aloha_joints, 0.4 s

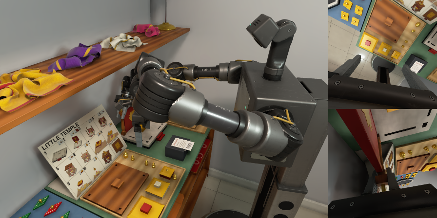R joints 86 11 -130 18 -32 62 -120, 760 -224 175, 15 56 -82, -97 25 0, 23. L joints 117 21 -101 102 -84 24 170, 505 149 355, 0 0 -100, 0 -100 0, 110. Torso joints 779. Base. Camera 295 819 884, 16 -84 -51, -98 -19 0
[2.040, 0.359, -1.760, 1.783, -1.460, 0.424, 2.975, 1.00, 1.499, 0.189, -2.260, 0.318, -0.559, 1.088, -2.090, 0.21, 0.779, 0.000, 0.000, 0.000]

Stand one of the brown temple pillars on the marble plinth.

[2.041, 0.359, -1.760, 1.781, -1.461, 0.425, 2.974, 1.00, 1.496, 0.181, -2.281, 0.307, -0.543, 1.101, -2.070, 0.41, 0.779, 0.000, 0.000, 0.000]
